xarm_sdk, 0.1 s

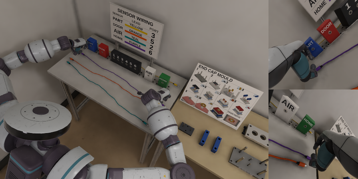R 813 -292 45, 18 -22 -96, 97 -13 21, 8, tips 24 38 133, 27 79 135, 8 54 93. L 846 506 44, 23 20 -95, -97 5 -22, 9, tips 24 -37 133, 26 -78 135, 8 -55 93. Base. Camera 52 -507 1183, 51 31 -80, 57 -82 5
right.set_servo_cartesian([813.4, -292.3, 44.6, 167.5, 10.7, 80.2])
right.set_gripper_position(58)
right.move_thumb(24.2, 38.1, 133.4)
right.move_index(26.6, 79.0, 135.2)
right.move_middle(8.5, 54.2, 93.0)
left.set_servo_cartesian([846.0, 505.8, 44.0, -166.8, 11.7, -90.1])
left.set_gripper_position(64)
left.move_thumb(24.4, -37.2, 133.2)
left.move_index(26.4, -78.4, 135.3)
left.move_middle(8.3, -54.7, 93.3)
base.move(0.0, 0.0, 0.0)

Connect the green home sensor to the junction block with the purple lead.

right.set_servo_cartesian([812.2, -288.1, 32.9, 172.7, 9.8, 74.6])
right.move_thumb(24.3, 38.0, 133.4)
right.move_index(26.6, 79.1, 135.3)
right.move_middle(8.9, 54.3, 92.7)
left.set_servo_cartesian([844.2, 501.5, 31.6, -171.2, 10.5, -91.3])
left.set_gripper_position(65)
left.move_thumb(24.6, -37.3, 133.4)
left.move_index(26.4, -77.8, 135.4)
left.move_middle(8.3, -54.7, 93.5)
base.move(-0.1, 0.1, 0.0)
